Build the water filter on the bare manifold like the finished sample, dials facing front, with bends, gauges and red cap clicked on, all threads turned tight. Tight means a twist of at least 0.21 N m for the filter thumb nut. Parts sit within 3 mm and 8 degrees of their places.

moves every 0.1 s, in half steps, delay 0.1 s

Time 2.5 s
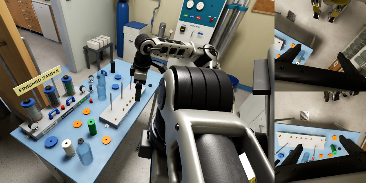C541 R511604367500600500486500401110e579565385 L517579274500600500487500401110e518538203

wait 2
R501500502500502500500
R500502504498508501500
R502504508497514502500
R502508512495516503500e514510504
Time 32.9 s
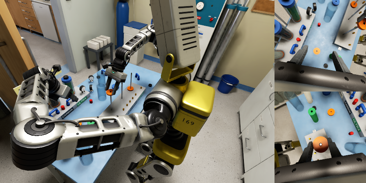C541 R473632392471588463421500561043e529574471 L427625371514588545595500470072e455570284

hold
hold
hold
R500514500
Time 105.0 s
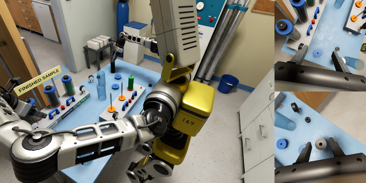C541 R458649513456588482461500592053e542598482 L403625345515588545595500469072e455577280

hold
R499512498
R498526497
R498536497
R499538498500500500495
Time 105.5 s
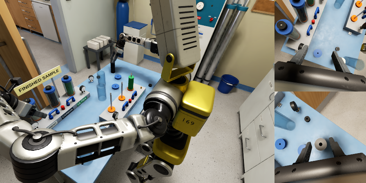C541 R458652512456588482461500592053e542600482 L403625345515588545595500469072e455577280

R500532500
R500524500
R500512500
hold
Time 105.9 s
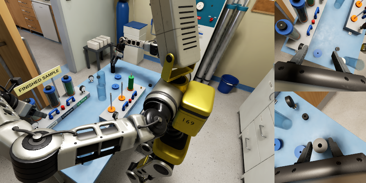C541 R458659512456588482461500592048e541603481 L403625345515588545595500469072e455577280

hold
R500500500500500500484
hold
hold
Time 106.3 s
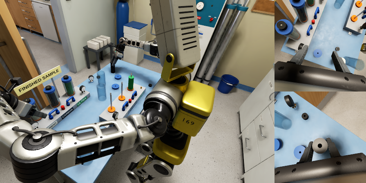C541 R458659512456588482461500592038e541603481 L403625345515588545595500469072e455577280

hold
R500498500
R500482500500498500493
R502462495500498500504
R510442472500494500500
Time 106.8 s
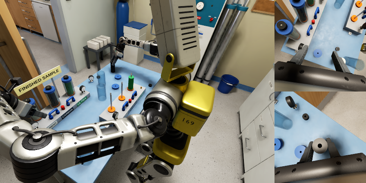C541 R458655511457588481461500592038e542601482 L403625345515588545595500469072e455577280

R516428447500488500500
R524426427500486500500
R526432415500484500500e552464515
R529438408497484499500
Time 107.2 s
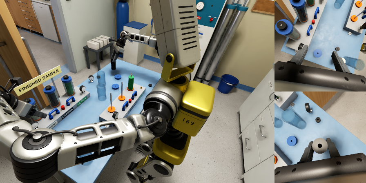C541 R463640497459588478452499588038e554594486 L403625345515588545595500469072e455577280

R530442406497484499500
R529446404500484500500
R530448401500484500500
R531450400497484499500
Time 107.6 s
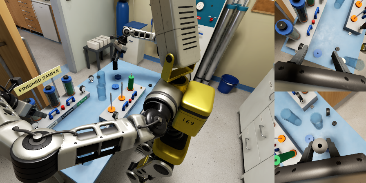C541 R469628476462588474442499581038e562589487 L403625345515588545595500469072e455577280

R529454399497484499500
R529456399498484501500
R530456398500484500500
R532458397499484498500e496478497
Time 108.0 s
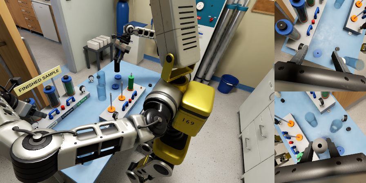C541 R475618454465588469433499574038e563586487 L403625345515588545595500469072e455577280

R532462397497484499500e488476495
R532466397498486501500e485478494
R532470397500486500500e477476492
R529478404500486500500e472476490
